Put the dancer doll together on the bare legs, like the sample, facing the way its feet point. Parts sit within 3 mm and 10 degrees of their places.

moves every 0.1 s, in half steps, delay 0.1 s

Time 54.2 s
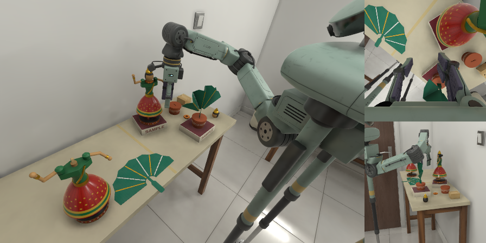C537 R498594410496600496498504600058e578561448

R566518613503526494500e603488508
R566524613504528496500e602486501
R564538604504526496500
R559556596504524496500
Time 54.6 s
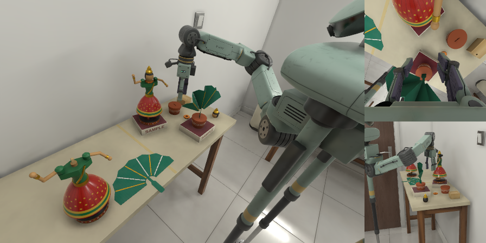C537 R512599434498600498518502598058e599561449

R548582581503520497500
R537602564503516497500
R524610541501510499500
R513606523
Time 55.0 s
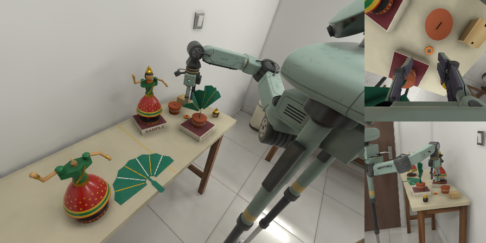C537 R520619448500600499530501595058e610572451

R507582510
R503550503
R500522500
R499506499501502499500
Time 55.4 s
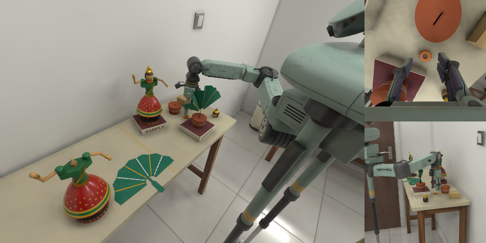C537 R521632449500600500530500595058e611578452

hold
R500500500
hold
Re503470494
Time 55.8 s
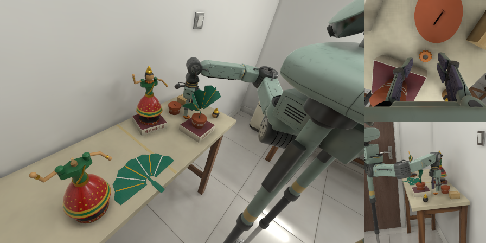C537 R521632449500600500531500595058e611577452

Re503442489
Re501424483
Re499422479
Re494422476
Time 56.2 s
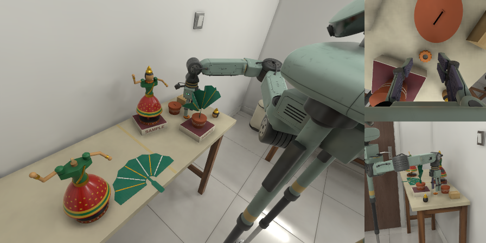C537 R521632449500600500531500595058e611563449

Re491426473
Re487428471
Re484430468
Re481434468
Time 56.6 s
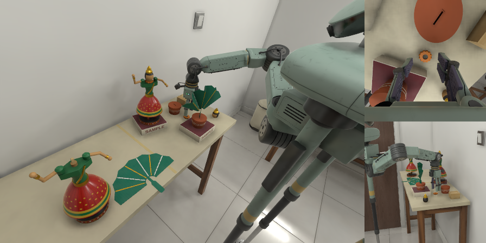C537 R521632449500600500531500595058e608547442

Re487458477
hold
hold
hold
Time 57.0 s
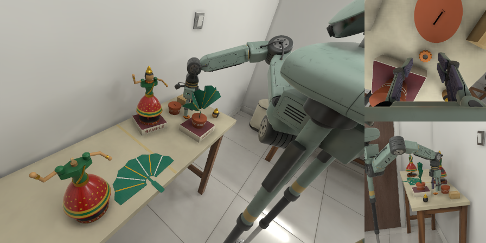C537 R521632449500600500531500595058e606542439

R500512500500500500489
R500524500e504524516
R500532500e506542524
R500532500e509548524
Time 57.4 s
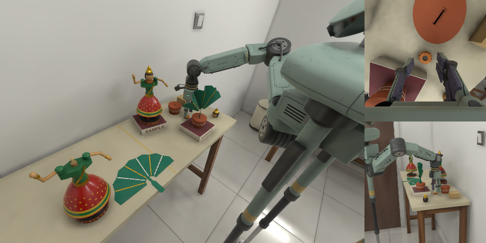C537 R521636449500600500531500595047e607546442

R500526500e508542520
R500518500e505530514
hold
hold
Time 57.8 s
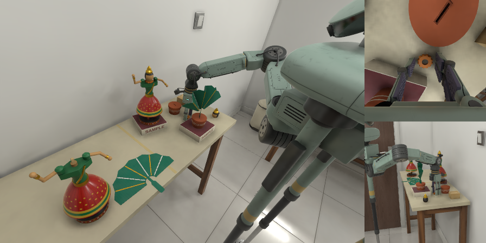C537 R521640449500600500531500595047e607553445

hold
R500500500500500500482
hold
hold
hold
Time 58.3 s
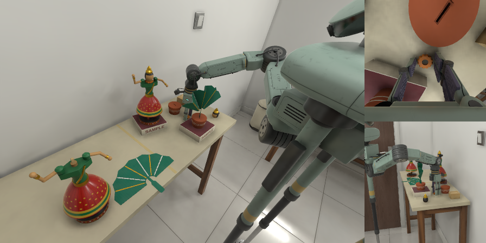C537 R521640449500600500531500595036e607553445

hold
hold
R500500500500500500493
R500500500500500500504
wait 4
R500480497e510508502
R499454496e518518505
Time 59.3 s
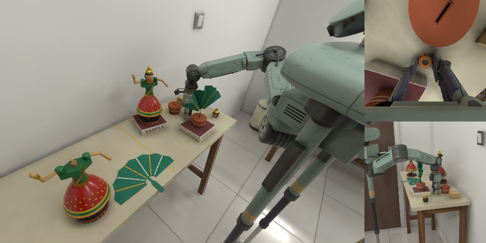C537 R521640449500600500531500595035e608554445

R496422493500498500500e518534511
R492398488500496500500e509536513
R485384475500492500500e491524511
R476384459499490499500e472490502
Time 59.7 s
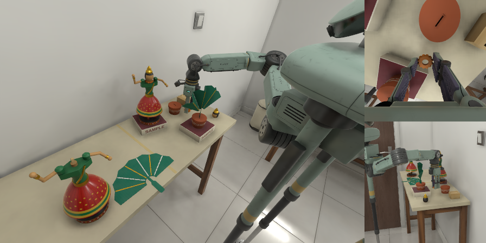C537 R520622447499600501529500596035e610560448

R464400438499484499500
R451416420500480500500
R441440404500476500500
R439460396499474499500e408500501
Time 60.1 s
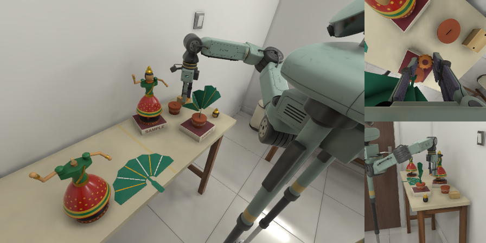C537 R511601432499600500517500599035e598552446

R435472388499472499500e397510500
R434478390500472500500e396496487
R435478388500472500500
R434478387499472501500
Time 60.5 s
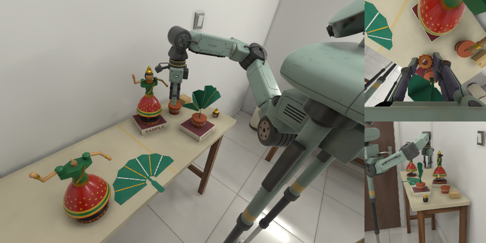C537 R497595409500600501496499600035e576551443

R434480390499472501500
R436480390499472501500
R436478390500472503500e393510449
R435478388500472503500e388518440
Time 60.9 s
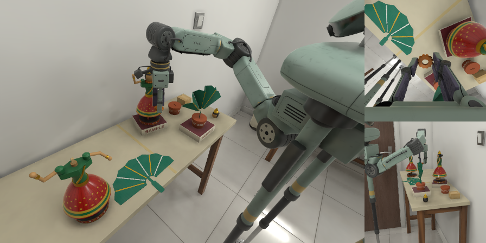C537 R483590385500600500475500597035e553549433

R435480391500472500500e399508430
R435480391500472500500
R435478388499472501500
R435478388500472503500
